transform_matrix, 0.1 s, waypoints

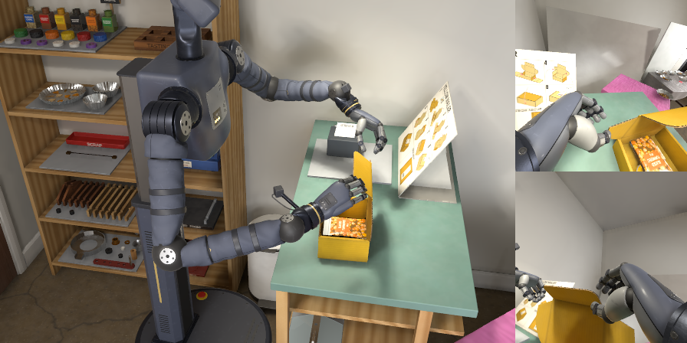R 527 -87 1097, 39 86 -34, 59 6 81, 25, tips 15 28 124, 21 67 125, 4 67 125, -13 67 122, -27 69 109. L 547 213 1056, 11 -70 -71, -99 -16 0, 23, tips 15 -28 124, 21 -66 125, 4 -66 125, -12 -67 122, -27 -69 109. Base. Camera 648 -1350 1951, -25 81 -54, 96 28 -2
right matrix: -0.710 0.588 0.387 0.527 0.513 0.056 0.857 -0.087 0.482 0.807 -0.341 1.097; gripper: 0.025; thumb: 0.015 0.028 0.124; index: 0.021 0.067 0.125; middle: 0.004 0.067 0.125; ring: -0.013 0.067 0.122; little: -0.027 0.069 0.109
left matrix: 0.110 -0.988 0.111 0.547 -0.697 -0.157 -0.699 0.213 0.708 -0.001 -0.706 1.056; gripper: 0.023; thumb: 0.015 -0.028 0.124; index: 0.021 -0.066 0.125; middle: 0.004 -0.066 0.125; ring: -0.012 -0.067 0.122; little: -0.027 -0.069 0.109
base: 0.000 0.000 0.000

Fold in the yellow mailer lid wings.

right matrix: -0.639 0.680 0.359 0.530 0.539 0.063 0.840 -0.115 0.549 0.730 -0.407 1.097; gripper: 0.024; index: 0.021 0.068 0.125; middle: 0.003 0.068 0.126; ring: -0.012 0.068 0.122; little: -0.027 0.068 0.109
left matrix: 0.107 -0.988 0.111 0.547 -0.699 -0.155 -0.698 0.213 0.707 -0.003 -0.707 1.055; middle: 0.004 -0.067 0.125; ring: -0.013 -0.067 0.122; little: -0.027 -0.068 0.109
